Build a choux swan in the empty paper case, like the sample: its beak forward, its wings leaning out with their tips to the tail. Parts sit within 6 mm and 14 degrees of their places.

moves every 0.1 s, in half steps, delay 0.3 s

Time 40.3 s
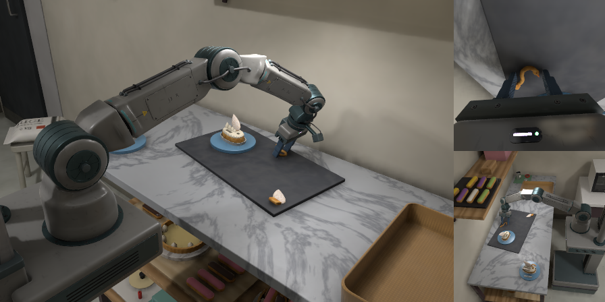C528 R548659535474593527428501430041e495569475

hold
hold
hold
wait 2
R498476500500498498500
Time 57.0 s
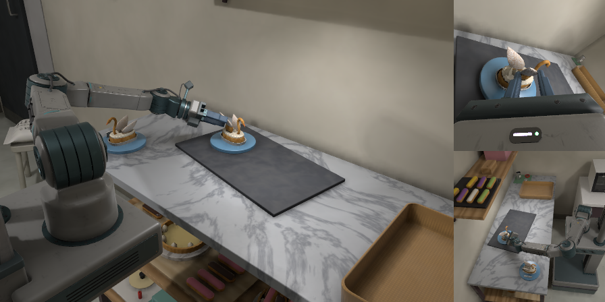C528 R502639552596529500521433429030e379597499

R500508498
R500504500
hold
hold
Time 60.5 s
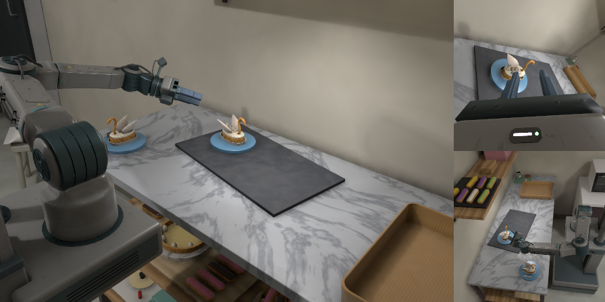C528 R481619551596530501521433429038e365583488

done
